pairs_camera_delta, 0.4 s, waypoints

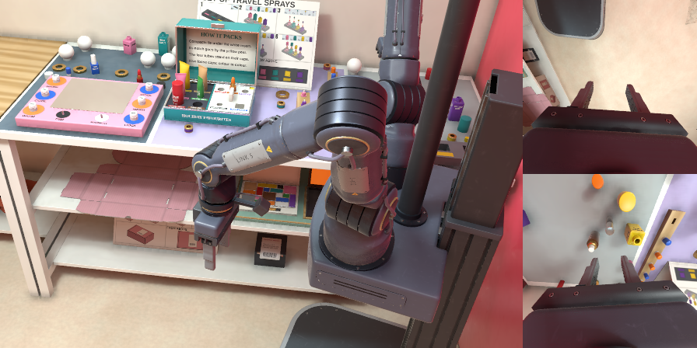R 409 -330 1829, -6 65 76, -99 4 -11, 41. L -88 157 1144, -5 79 61, -35 56 -75, 60. Base. Camera 1749, 5 -79 -61

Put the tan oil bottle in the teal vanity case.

R: position x=+42 y=+13 z=+16 rotation rx=-0.8 ry=+1.7 rz=+0.8 | L: position x=+0 y=+0 z=+0 | base forward=+0 left=+0 turn_left=+0.0
